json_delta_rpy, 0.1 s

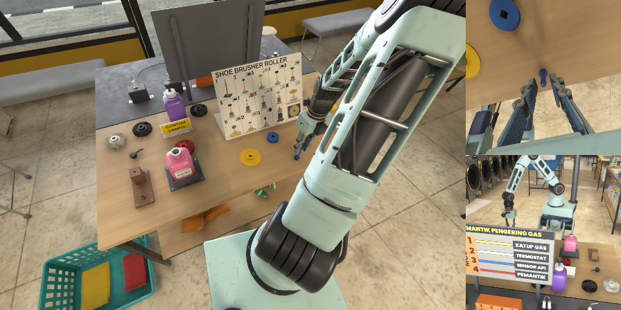R 388 -264 878, -2 0 -100, 16 -99 0, 28. Camera -10 118 1502, 56 -14 -82, -23 -97 0

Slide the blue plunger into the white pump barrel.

{"arm": {"position": {"x": -0.2, "y": 0.3, "z": -0.4}}}
